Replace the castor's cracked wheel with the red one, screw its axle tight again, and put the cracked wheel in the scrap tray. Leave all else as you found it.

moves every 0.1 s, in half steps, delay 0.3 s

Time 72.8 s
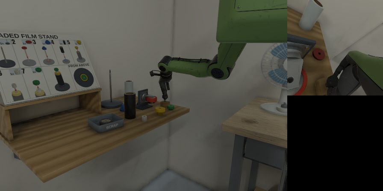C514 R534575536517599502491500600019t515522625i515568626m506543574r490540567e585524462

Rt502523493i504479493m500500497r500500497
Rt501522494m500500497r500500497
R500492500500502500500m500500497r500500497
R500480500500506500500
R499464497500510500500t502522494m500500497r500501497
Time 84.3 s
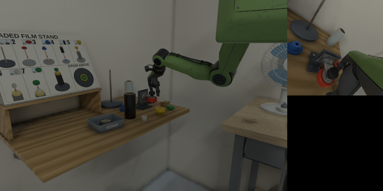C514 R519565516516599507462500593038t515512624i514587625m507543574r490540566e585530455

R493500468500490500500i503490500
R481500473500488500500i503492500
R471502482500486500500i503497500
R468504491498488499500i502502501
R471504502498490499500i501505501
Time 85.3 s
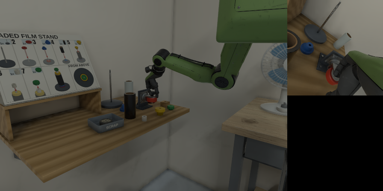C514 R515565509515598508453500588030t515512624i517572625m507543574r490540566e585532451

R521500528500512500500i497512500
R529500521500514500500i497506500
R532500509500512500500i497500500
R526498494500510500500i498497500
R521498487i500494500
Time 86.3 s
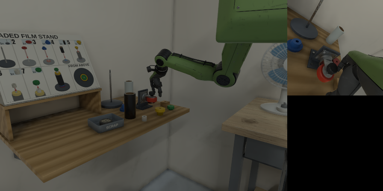C514 R522565514516599507463500593039t515512624i513588625m507543574r490540566e588530454

R467502481500486500500
R470504483498486499500
R486504476498488499500i501504501
R490502481500490500500i500505501
R476500498500490500500i499505500
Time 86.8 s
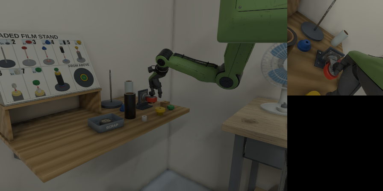C514 R519565508515599508455499589031t515512624i516573625m507543574r490540566e589532451

R464498519
R464500535
R477502545500504500500
R494500547500510500500
R510498544502512501500
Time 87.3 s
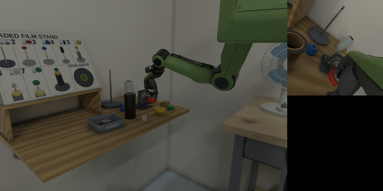C514 R513565508515598509448500586035t515512624i515580625m507543574r490540566e584533449

R520498539502514501500
R519500527500514500500
R511500513500508500500
hold
hold
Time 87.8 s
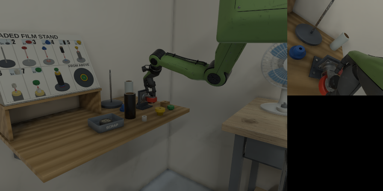C514 R513565519516598508457500590035t515512624i515581625m507543574r490540566e579530455

hold
R500500500502492497500
R498500499504484493500
R497500496507474488500
R498502495512462484500
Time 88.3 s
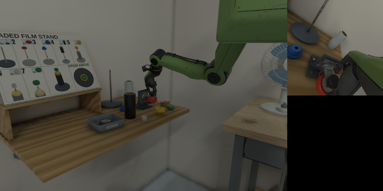C514 R514566520516598508458500591035t515512624i515581625m507543574r490540566e580529456

R498502495517452478500
R498502495523446476500
R498504492526442478500
R499504493528444479500
R502504492531444481500
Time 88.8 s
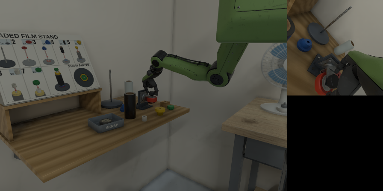C514 R514566520525593525431499572035t515512624i515581625m507543574r490540566e582530454

R502504492534446485500
R502504492532452488500
R504504493530460492500
R503504495522470494500
R500502496515482497500
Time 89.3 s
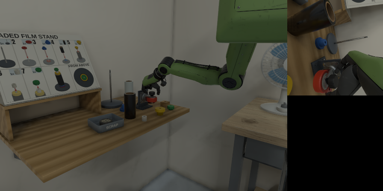C514 R514566519518576562404499529035t515512624i515581625m507543574r490540566e592532450

R499500497507492499500
hold
R500500500500500500500
hold
hold
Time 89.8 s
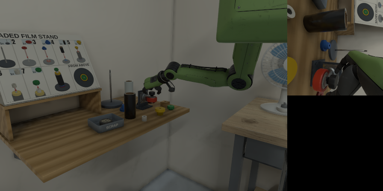C514 R514566519507565575400500510035t515512624i515581625m507543574r490540566e600532448

hold
Rt500506500i500495500
hold
R498500499499500502500i500495500
Rt500504500i500495500
Rt500504500i500495500
Rt500504500i500495500
Rt500504500i500495500
Rt500504500i500496500
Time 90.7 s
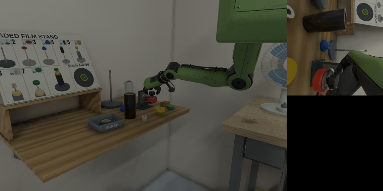C514 R514566519507566575401499510026t515518624i515575625m507543574r490540566e600532448

Rt500505500i500495500
Rt500502500i499500500
Rt501516496i502484496m500500499r500500499
R500500500498502499500t503531489i505469488m500500497r500500497
R499500502496506500500t505542480i508459478
R499498502490512501500m500500497r500500497
R498496503481524505500t505542480i509458478m500500497r500500497
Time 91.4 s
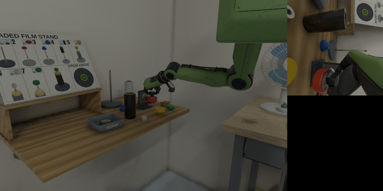C514 R514566519507566575401499510016t515525625i515568626m507543574r490540566e600532448

R497496505473538508500m500500497
R496496507466546511500m500500497r500500497
R497496510465552513500
R500496509467556518500m500500497r500501497
R500496509469558522500
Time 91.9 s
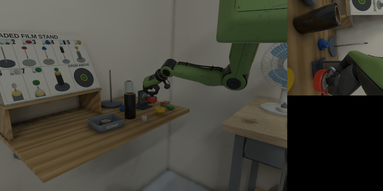C514 R514566519517576563404499527014t515527624i515568625m507543569r490540561e594533449

R501496507473558524500m500500497r500501498
R503496506477558524500
R503498506481558526500
R504498505482558529500m500501499r500501499
R505498503485558531500
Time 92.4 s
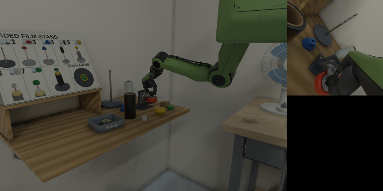C514 R514566520525593526430499571014t515527624i515568625m507543565r490541557e583531454

R507498504489558533500
R508500502493556537500
R509500500496554539500
R509500500499548538500
R508500498501538535500
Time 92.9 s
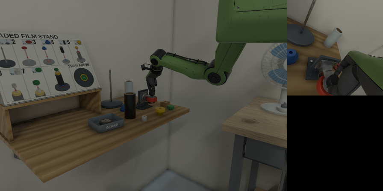C514 R514566520506600502476499597014t515527624i515568625m507544563r490542556e580529456

R505500498502526529500
R505500498503516520500
R504500497501508510500
R503500499
hold
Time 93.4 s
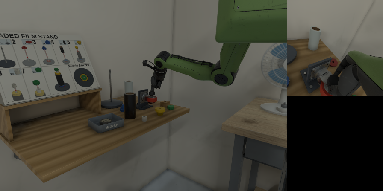C514 R515566520475597504515499599014t515527624i515568625m507544563r490542556e587530455

hold
Rt502522493i504476492
Rt499500500i500499500
Rt500499500i500502500
R501500498499500502500t500498500i500503500
Rt500498500i500504500
R500500500500500500500t500492499i500508500m500499503r500499502
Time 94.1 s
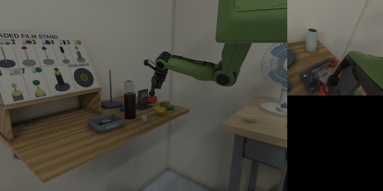C514 R515566520471596506519500598016t514525624i515568625m507544563r490542556e588530455

R498500499499494493500t500491500m500500506r500499505
R497500501499488486500t500494500i500503500m500500506r500498506
R493500501499478477500t500498500m499500506r500498506
R493498501499466469500t500501500m499500505r500499505
R491498500500456463500
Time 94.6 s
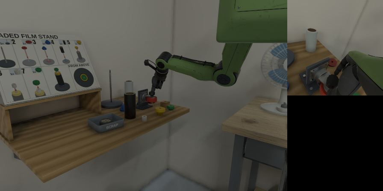C514 R515566520473596505518500598028t515518624i515577625m507544566r490542558e588530455

R494500499502450460500m500500502
R495500497505446462500r500500501
R493500496510442466500
R493500496513442468500
R496500495517442470500
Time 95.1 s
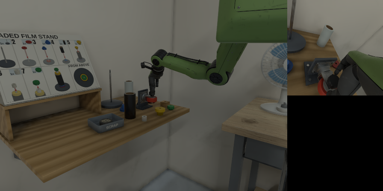C514 R515566520500600501485499599029t514516624i515577625m506544573r490540565e581529456

R497502494519442474500
R498504492521442475500
R498504492525442475500
R499502493528444479500
R499502493529450482500
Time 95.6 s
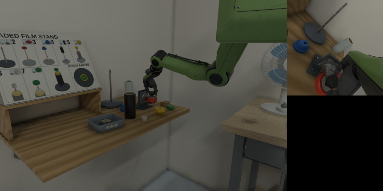C514 R514566520524595521436499577029t515516624i515577625m506544574r490540566e582530454

R502504492527456485500
R501504494519468490500
R500502496513480493500
hold
R498500499503496499500
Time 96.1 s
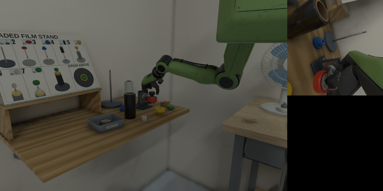C514 R514566519522581555408499538029t515517624i515577625m506544574r490540566e590532450

R500500500
hold
Rt500504500i500496500
R498500499499502502500t500505500i500495500
Ri500495500
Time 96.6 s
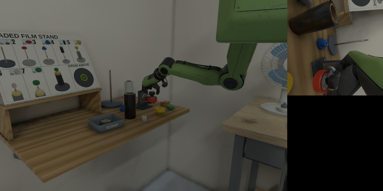C514 R514566519519576562404500529029t515516624i515577625m506544574r490540566e593533449

Rt500504500i500495500
Rt500504500i500495500
Ri500495500
Rt500504500i500497500
Rt501507499i501491498
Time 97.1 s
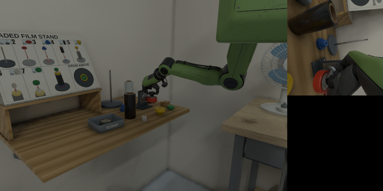C514 R514566519518577561404499530021t515521624i515571625m506544574r490540566e593533449

Rt503524493i504475492m500500498r500501498
Rt505538484i507462482m500500497r500500497
R500500500500502500500t505542481i507460479m500500497r500500497
R500500500495506502500t505543480i507459478m500500497r500500497
R499498502489514503500m500500497r500500497
R500496504482528508500t506542480m500500497r500500497
R499496506475540511500m500500497r500500497
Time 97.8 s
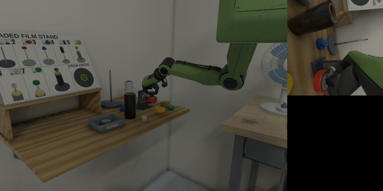C514 R514566519519577561405499530015t514526624i516567625m506544571r490540563e593533449

R501496507471550516500
R502496508470556520500m500500497r500501498
R502496508473558524500
R505496507476560523500t510542480m500501497r500501498
R508496507479560525500
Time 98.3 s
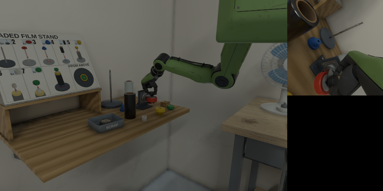C514 R514566519526589537420499560015t512526624i516567625m506544566r490540558e586532452

R509496508483560527500t514543479i506460479r500501499
R512496507487556527500
R513498505491550525500
R512498502494538519500
R511498501495526513500t519542480i506460480r500501500
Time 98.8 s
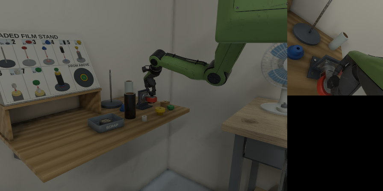C514 R513566520513599507461499592014t507526624i518566625m506545563r490542556e580529455

R509498500497514505500
R509498500499506502500t522542479i506461480
hold
R507498499
Rt523542479
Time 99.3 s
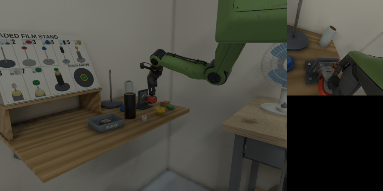C514 R514566520501600501485500599013t505527623i517566625m506545563r490543556e580529456

R507498499498508503500
R509498500500514509500t524542478
R510500499500524516500
R513500498500532525500
R513500498500536530500
R514500499501534528500
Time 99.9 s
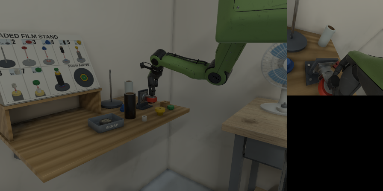C514 R514566520497600501489499599013t505528623i517566625m506545563r490543556e581529456

R514500499501526523500
R513500498500518516500
R504498500501510510500t525538481
hold
hold
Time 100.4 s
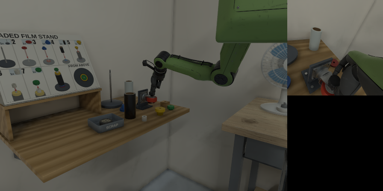C514 R515566520476597504514499599011t505531622i517568625m506545563r490543556e587530455

R489496503501500503500
R486496504t514529488i506470488
Rt505510497i501489497
R485496503501500503500t500499500i500501500
R487498502t501498500i500502500
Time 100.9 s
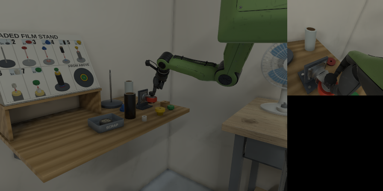C514 R517566520472596505519500598009t512531623i515566625m506545563r490543556e589530454

R490498501501500503500t502498500i500503500
Rt503497500i500503500
Rt505487501i500511500m500499505r500498504
R499492502501498498500t506477501i501521500m500498507r500499505
R500486500501498494500t504481501i501515500m500498507r500499505
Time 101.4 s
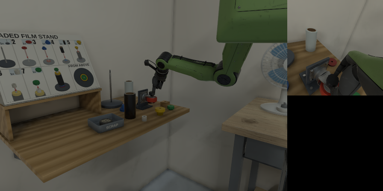C514 R515566520471596505519500598017t510526623i514571625m506545563r490543556e589530455

R500474500499496490500t501492500i500505500m500500506r500499505
R498464499499492486500i500498500m500501504r500499505
R497452498504482481500m500501503r500499504
R497444494506472476500
R501444489511460472500
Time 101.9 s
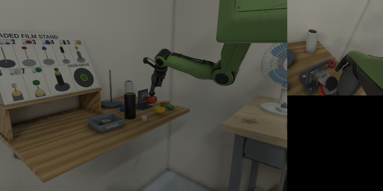C514 R515562520476597505517499599045t515506624i515588625m506543572r490541563e587529456

R501448487516450468500
R501460482517446466500
R501470482517446466500
R501478482518448464500
R498482483516448463500
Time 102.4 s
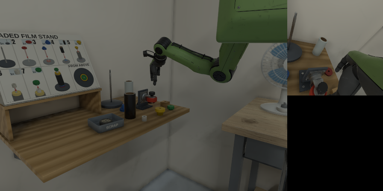C514 R516548518498599511482489598044t515506624i515587625m506543574r490540566e586527459

R496484482517448461500
R496484482519448462500
R497482485518452464500
R498482487515460469500
R497486489509472475500
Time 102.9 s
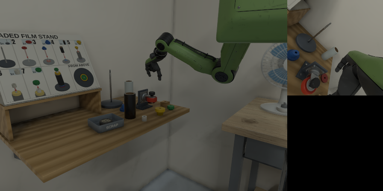C514 R517542514521592532435489575044t515506624i515587625m506543574r490540566e588527458

R498494492505482482500
hold
R500498500
hold
hold
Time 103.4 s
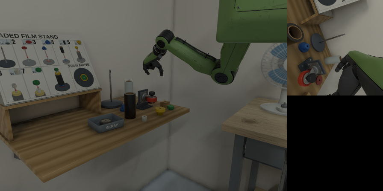C514 R517538512529583548415499553044t515506624i515587625m506543574r490540566e587528457

hold
hold
hold
hold
hold
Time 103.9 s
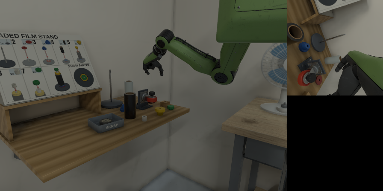C514 R517538512529583548415500553044t515506624i515587625m506543574r490540566e587528457

hold
hold
hold
hold
hold
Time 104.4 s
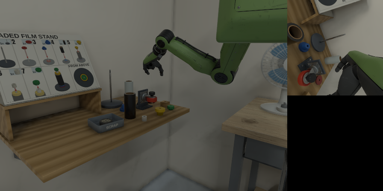C514 R517538512529583548415499553044t515506624i515587625m506543574r490540566e587528457

done
